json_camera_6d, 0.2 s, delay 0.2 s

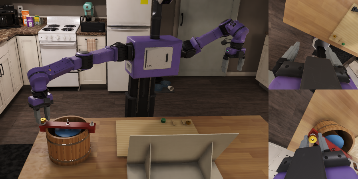R -424 137 1190, -5 91 42, 67 -28 68, 35. L 548 -114 1437, -3 91 41, -94 11 -32, 94. Base. Camera 1695, 3 -91 -41
{"right": {"position": [-0.424, 0.137, 1.190], "rotation": [-0.736, -0.319, 0.597, 0.675, -0.279, 0.683], "gripper": 0.035}, "left": {"position": [0.548, -0.114, 1.437], "rotation": [0.341, 0.397, -0.852, -0.940, 0.115, -0.322], "gripper": 0.094}, "base": [0.000, 0.000, 0.000]}

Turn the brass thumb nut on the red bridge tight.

{"right": {"position": [-0.425, 0.139, 1.191], "rotation": [-0.986, -0.107, 0.125, 0.157, -0.398, 0.904], "gripper": 0.027}, "left": {"position": [0.548, -0.114, 1.437], "rotation": [0.340, 0.397, -0.853, -0.940, 0.114, -0.322], "gripper": 0.094}, "base": [0.000, 0.000, 0.000]}
